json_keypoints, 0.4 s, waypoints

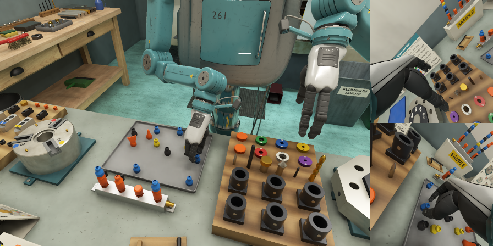R 399 -41 36, 0 0 -100, 96 -26 0, 13, tips 15 28 125, 15 68 125, 6 44 74. L 417 193 248, 0 0 -100, -100 0 0, 96, tips 15 12 123, 21 -106 124, 4 -106 125. Base. Camera 844 64 533, -74 -23 -63, -28 96 -2
{"right": {"points": [399.3, -41.0, 155.8, 383.2, -36.8, 35.8, 415.0, -45.5, 35.8], "thumb": [14.9, 27.8, 124.6], "index": [15.2, 67.8, 125.2], "middle": [5.8, 43.7, 74.3]}, "left": {"points": [417.2, 192.9, 367.9, 359.2, 193.0, 247.9, 475.2, 193.0, 247.9], "thumb": [15.2, 12.0, 123.1], "index": [21.2, -105.7, 124.2], "middle": [4.1, -106.2, 125.3]}, "base": [0.0, 0.0, 0.000]}

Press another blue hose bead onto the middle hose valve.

{"right": {"points": [399.3, -41.0, 148.4, 387.6, -37.9, 28.4, 410.9, -44.2, 28.4], "thumb": [15.0, 34.8, 124.6], "index": [15.3, 61.8, 125.2], "middle": [5.7, 43.9, 74.6]}, "left": {"points": [417.3, 192.8, 368.0, 359.2, 192.9, 248.0, 475.2, 192.9, 248.0]}}
